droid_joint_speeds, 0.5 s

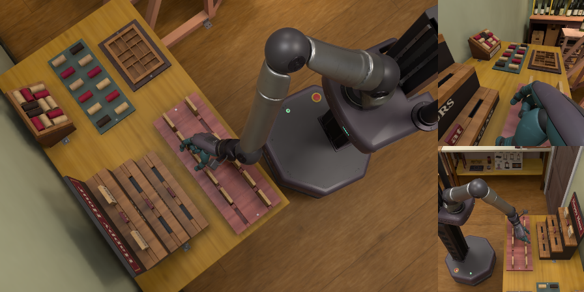R joints 21 52 30 110 60 -53 10, 610 -57 104, 58 12 -81, 21 -98 0, 41, tips 15 8 124, 15 85 125, 6 44 74, -10 40 66, -21 39 60. Torso joints 754. Base. Camera 626 193 1465, -8 -18 -98, -90 43 0

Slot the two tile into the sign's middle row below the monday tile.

[0.00, 0.05, -0.02, 0.07, -0.10, -0.05, 0.12, 0.57, 0.000, 0.000, 0.000, 0.000, 0.000, 0.000, 0.000, 0.000, 0.000, 0.000, 0.000, 0.000, 0.000, 0.000, 0.000, 0.000, 0.000, 0.000, 0.000]
